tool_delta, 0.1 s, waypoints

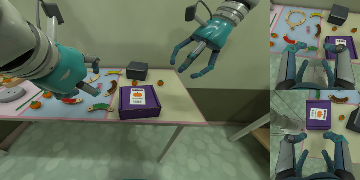R 155 131 265, -43 90 -4, 57 30 77, 61, tips 0 -37 123, 37 0 123, 0 37 123, -36 0 123. L -131 136 198, -5 74 67, 65 -48 59, 60, tips 0 37 123, 37 0 123, 0 -37 123, -36 0 123. Base. Head 0 40. Camera 1100, 0 64 76, 100 0 0

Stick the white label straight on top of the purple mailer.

done
